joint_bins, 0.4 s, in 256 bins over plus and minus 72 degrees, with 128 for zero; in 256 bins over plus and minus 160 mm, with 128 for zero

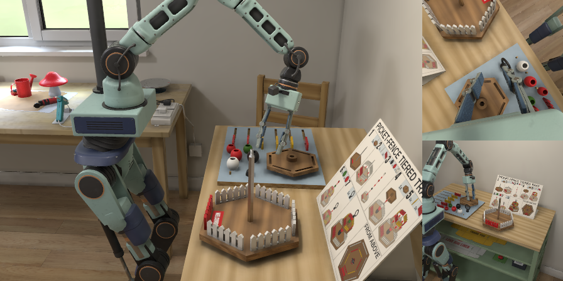R joints -6 45 -9 89 -12 61 114, 511 -86 125, -26 -29 -92, -93 33 16, 53. Torso joints 399. Base. Camera 446 -1336 701, -9 91 -41, 100 9 -2

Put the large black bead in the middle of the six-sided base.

118 137 123 116 136 142 157 98 128 128 128 128
